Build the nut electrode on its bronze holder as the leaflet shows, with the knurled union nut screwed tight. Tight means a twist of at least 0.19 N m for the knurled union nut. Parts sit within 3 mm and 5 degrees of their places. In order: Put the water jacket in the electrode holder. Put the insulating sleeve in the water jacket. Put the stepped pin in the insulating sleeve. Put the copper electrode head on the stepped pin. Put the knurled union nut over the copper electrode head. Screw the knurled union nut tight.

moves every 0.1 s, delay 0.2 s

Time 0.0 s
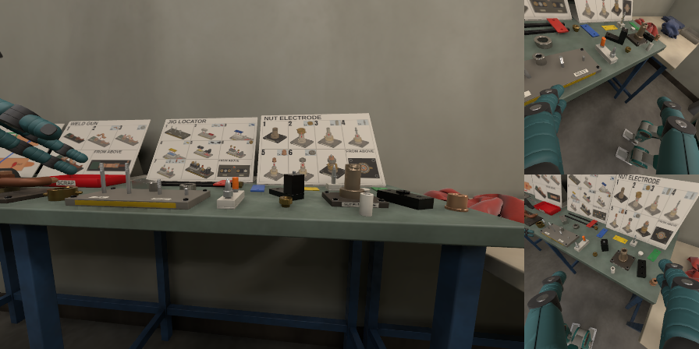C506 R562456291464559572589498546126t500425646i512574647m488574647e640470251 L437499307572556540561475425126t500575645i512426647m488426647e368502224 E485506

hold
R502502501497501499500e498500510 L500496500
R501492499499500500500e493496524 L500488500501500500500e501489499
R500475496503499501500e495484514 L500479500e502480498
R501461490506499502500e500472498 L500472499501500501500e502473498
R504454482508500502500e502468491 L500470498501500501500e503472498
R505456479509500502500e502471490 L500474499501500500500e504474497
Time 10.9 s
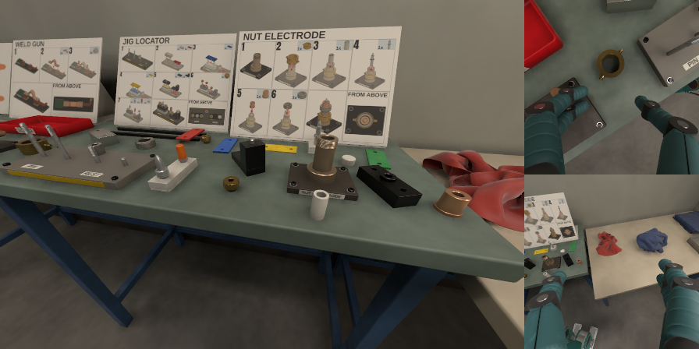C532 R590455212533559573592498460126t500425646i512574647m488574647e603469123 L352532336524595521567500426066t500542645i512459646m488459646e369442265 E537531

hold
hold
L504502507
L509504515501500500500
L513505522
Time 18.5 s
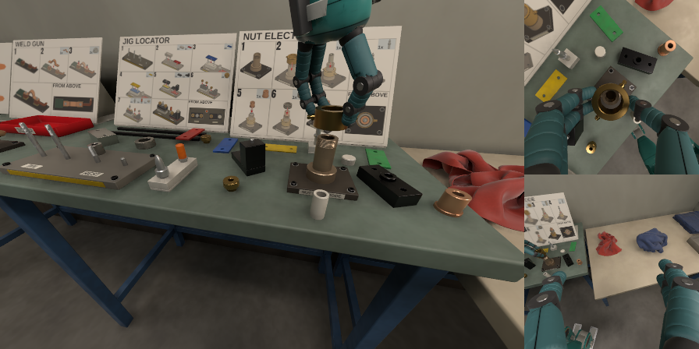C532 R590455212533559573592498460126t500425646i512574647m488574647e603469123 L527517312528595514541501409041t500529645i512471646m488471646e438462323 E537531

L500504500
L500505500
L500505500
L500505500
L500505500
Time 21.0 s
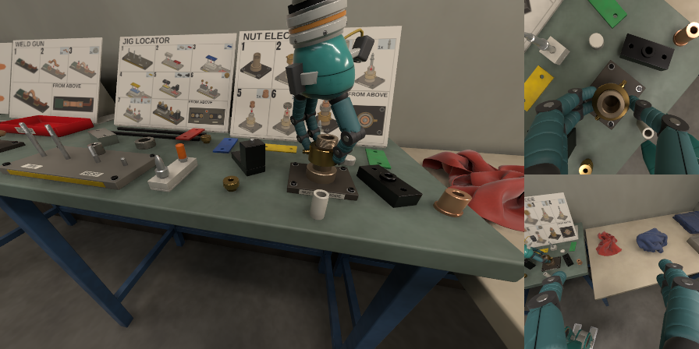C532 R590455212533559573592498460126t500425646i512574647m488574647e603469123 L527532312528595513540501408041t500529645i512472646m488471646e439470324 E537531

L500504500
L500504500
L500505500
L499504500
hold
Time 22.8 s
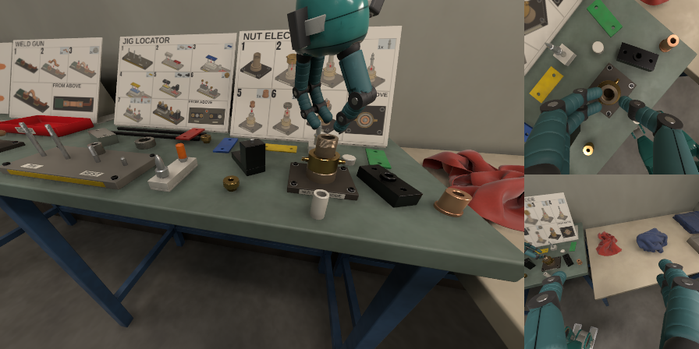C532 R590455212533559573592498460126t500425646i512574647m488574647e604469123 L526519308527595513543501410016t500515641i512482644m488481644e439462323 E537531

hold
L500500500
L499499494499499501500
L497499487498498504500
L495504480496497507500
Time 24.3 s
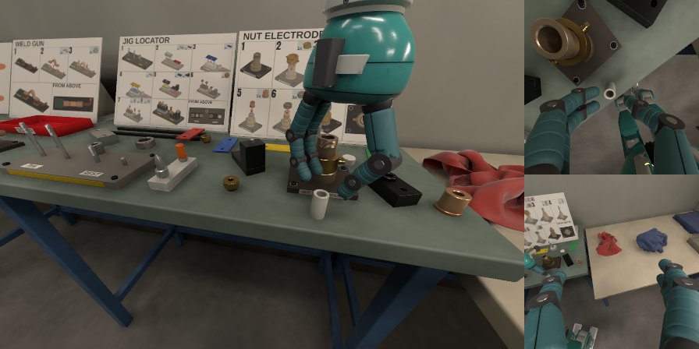C532 R589455212533559573592498460126t500425646i512574647m488574647e603469123 L521532291500600500557500418033t500526645i512475647m488476646e454469323 E537531

L499505500t500498500
L499511499t500499500i500501500
L499514499t500499500i500502500m500501500
L500513500500500500500t500495499i500504499m500504499
L500509500t500500501i500501500m500499500
L500504500t500497499i500503499m500502499
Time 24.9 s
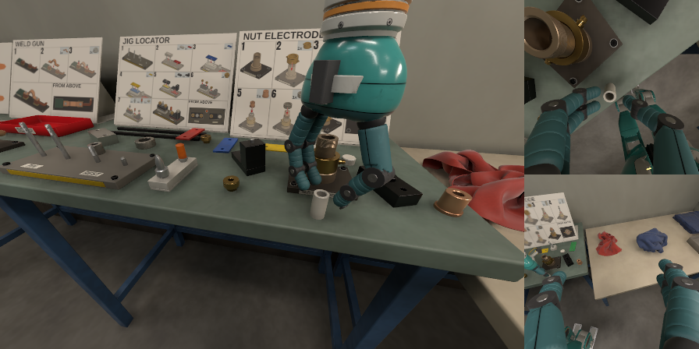C532 R590455212533559573592498460126t500425646i512574647m488574647e604469123 L521536290500600500557500418031t500524645i512477647m488476646e454471323 E537531

Lt500501500i500499500m500500501
Lt500498500i500501500
Lt500496501i500504501m500503501
Lm500505500
Lt500495500i500505500m500506500
Lt500494500i500506500m500506500
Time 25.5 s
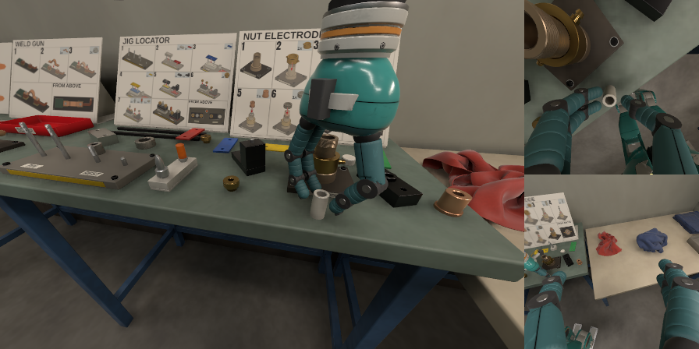C532 R590455212533559573592498460126t500425646i512574647m488574647e604469123 L521538290500600500557500418023t500520646i512481647m488479647e454472323 E537531

Lt500494500i500506500m500505500
Lt500495500i500506500m500506500
Lt500500499i500500499m500506499
Lt500497499i500503499m500501500
Lt500493498i500506498m500502499
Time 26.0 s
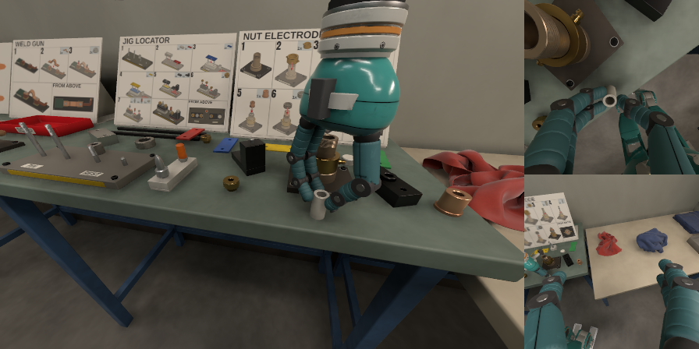C532 R590455212533559573592498460126t500425646i512574647m488574647e604469123 L521538290500600500557500418012t500515646i512485648m488486647e454472323 E537531

Lt500490497i500508498m500503498
Lm500505498
Lt500493497
hold
hold
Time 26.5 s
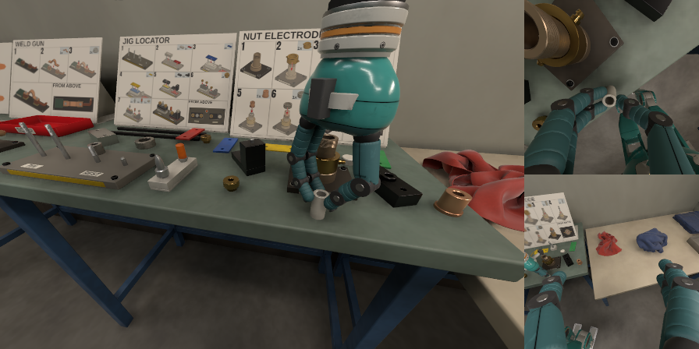C532 R590455212533559573592498460126t500425646i512574647m488574647e604469123 L521538290500600500557500418010t500514646i512486648m488487647e454472323 E537531

L500490500
L500479500
L501465502
L502456506
L504454514
L507460523e498477498
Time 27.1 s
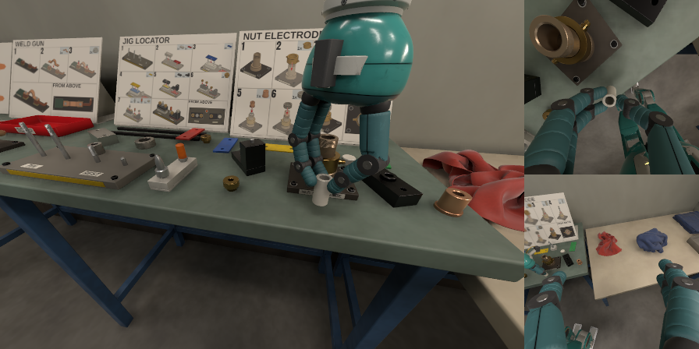C532 R590455212533559573592498460126t500425646i512574647m488574647e604469123 L521527291500600500557500418010t500514646i512486648m488487647e453465323 E537531

L511477534e500486499
L513495540
L511504534
L508504523500500500500t500492497i500509497m500505498
L503503511i500508497
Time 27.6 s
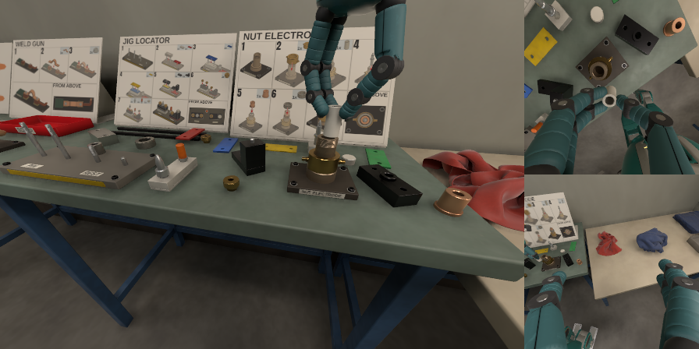C532 R590455212533559573592498460126t500425646i512574647m488574647e604469124 L527514307500600500557500418010t500514646i512486648m488487647e454460323 E537531

L501501503t500493497m500504498
hold
hold
hold
L500502501501500499500
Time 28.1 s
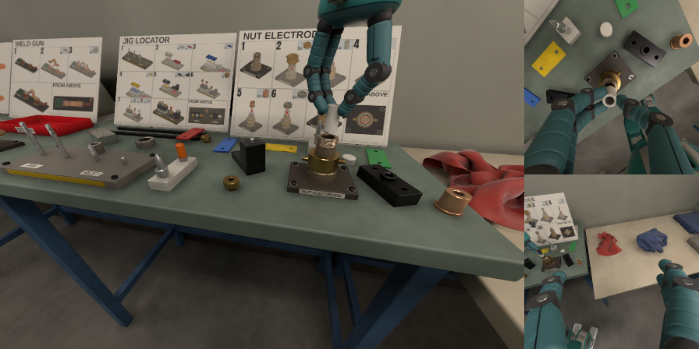C532 R590455212533559573592498460126t500425646i512574647m488574647e604469123 L528515311500600499557500418010t500514646i512486647m488487646e454460323 E537531

L500504501502500498500
L499505500502500499500
L499505500
L500505501
L500506500
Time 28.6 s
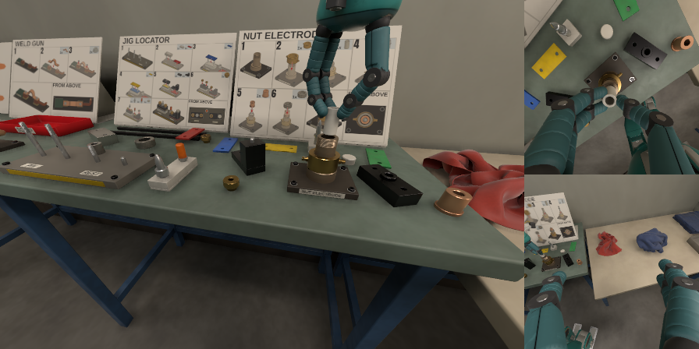C532 R590455212533559573592498460126t500425646i512574647m488574647e604469123 L528516312501600502557501418010t500514646i512486647m488487646e453461323 E537531

L500505500
L500505500
L500505500
L500505500
L500505500
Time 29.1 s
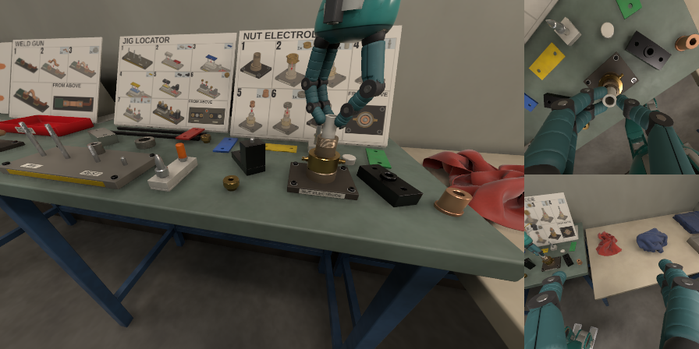C532 R590455212533559573592498460126t500425646i512574647m488574647e604469123 L528519312501600502557501418010t500514646i512486647m488487646e453462323 E537531

L500506500
L500506500
L500505500
L500505500
L500505500
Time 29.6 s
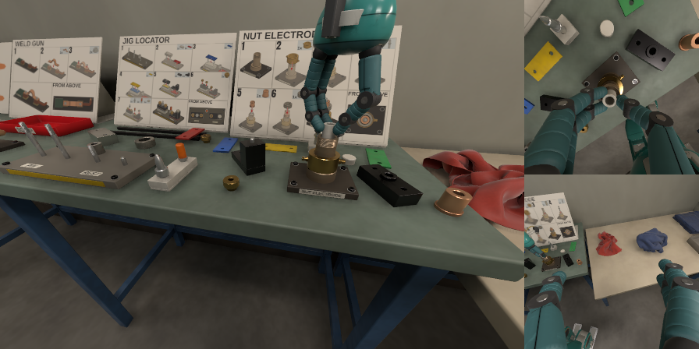C532 R590455212533559573592498460126t500425646i512574647m488574647e604469123 L528522312501600502557501418010t500514646i512486647m488487646e453464323 E537531

L500500500
L500500500500500500500
hold
hold
hold
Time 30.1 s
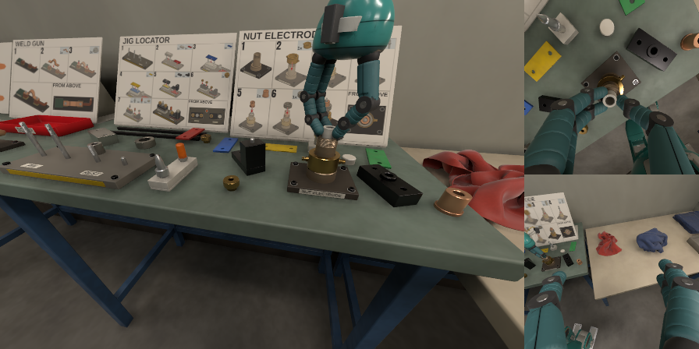C532 R590455212533559573592498460126t500425646i512574647m488574647e604469123 L528523312501600502557501418010t500514646i512486647m488487646e453464323 E537531

hold
L500499500
Lt500497499i500503499m500502500
Lt500501500i500499500m500499500
L500497500t500502500i500498500m500498500
L501491501t500503500i500497500m500497500
L501485503501500499500t500504500i500496500m500496500
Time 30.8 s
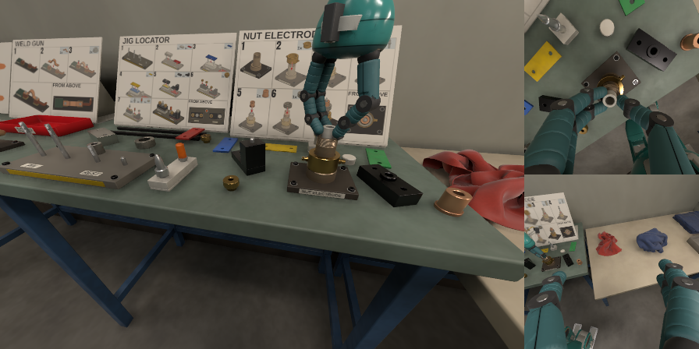C532 R590455212533559573592498460126t500425646i512574647m488574647e604469123 L528522312501600502557501418012t500515646i512485647m488487646e453464323 E537531

L501483511502499497500t500507500i500494500m500492500
L502485521504498494500i500495499m500494500
L504491532506497490500t500503499m500496500
L505498538506496490500
L506501542502496497500
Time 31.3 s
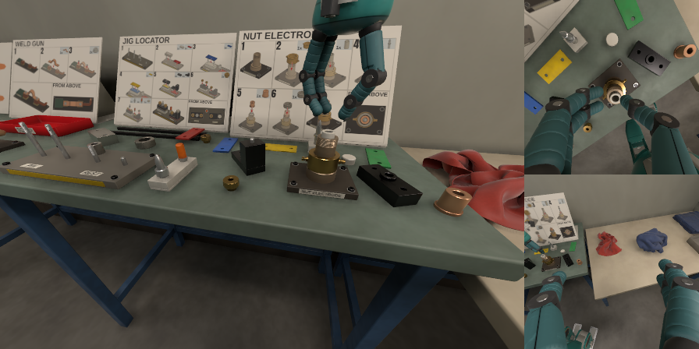C532 R590455212533559573592498460126t500425646i512574647m488574647e604469123 L529515317506600506558501419025t500522646i512480647m488480646e451461323 E537531

L508502544496497504500
L509507541493497508500
L507514534494497509500
L504516523496498506500
L502513513498499504500
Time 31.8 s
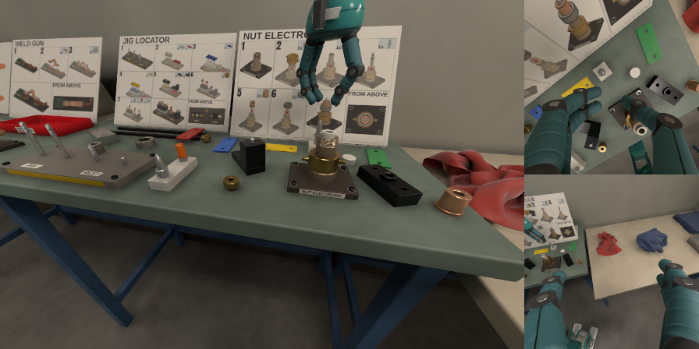C532 R590455212533559573592498460126t500425646i512574647m488574647e604469123 L533516339507600505563499423027t500522645i512478646m488479646e455463323 E537531

L501508505499499502500i500501500
hold
hold
hold
L499507499
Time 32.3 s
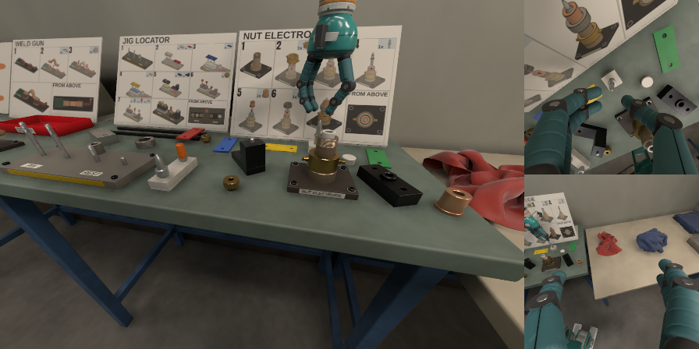C532 R590455212533559573592498460126t500425646i512574647m488574647e604469123 L534522346500600500565500424027t500522645i512478646m488479646e463465321 E537531

L498515498t500497500i500503500m500503500
L498519499500500501500t500498500i500502500m500502500
L499518500i500502500m500503500
L501517500t500498500i500501500
L501515500t500495499i500504499m500504499
